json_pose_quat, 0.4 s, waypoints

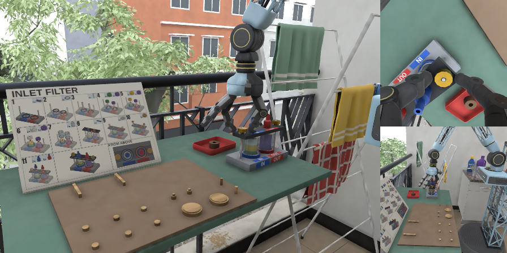R 622 103 143, -1 -1 -100, 62 78 -1, 37, tips 0 -31 176, 30 124 157, 0 29 178, -30 124 157. Base. Camera -64 698 386, 83 -48 -27, -50 -87 2
{"arm": {"position": [0.622, 0.103, 0.143], "rotation": [0.002, -0.328, -0.945, 0.006], "gripper": 0.037, "thumb": [0.000, -0.031, 0.176], "index": [0.030, 0.124, 0.157], "middle": [0.000, 0.029, 0.178], "ring": [-0.030, 0.124, 0.157]}, "base": [0.000, 0.000, 0.000]}

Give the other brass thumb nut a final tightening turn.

{"arm": {"position": [0.622, 0.102, 0.143], "rotation": [0.002, -0.330, -0.944, 0.006], "gripper": 0.011, "thumb": [0.000, -0.024, 0.176], "index": [0.030, 0.124, 0.158], "middle": [0.000, 0.020, 0.178]}}
